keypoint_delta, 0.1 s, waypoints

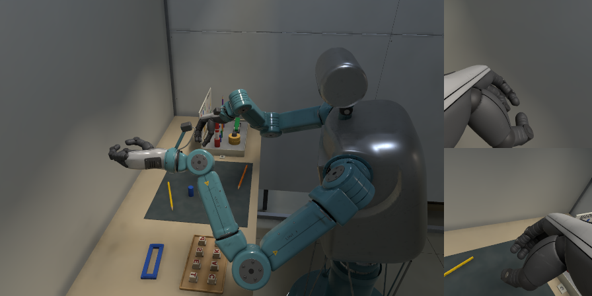R -82 595 1083, -36 90 -25, -58 -1 82, 29, tips 15 25 124, 21 69 125, 4 69 126. L -270 418 748, -73 -6 68, 68 -2 73, 7, tips 18 -31 106, 18 -63 108, 6 -44 74. Base. Camera 776, 0 50 87, 100 1 0

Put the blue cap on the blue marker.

R446539423563519528544520524t500500500i500500500m500500500 L500501500503499504497499497t500500501i500500500m500500500 B500500500
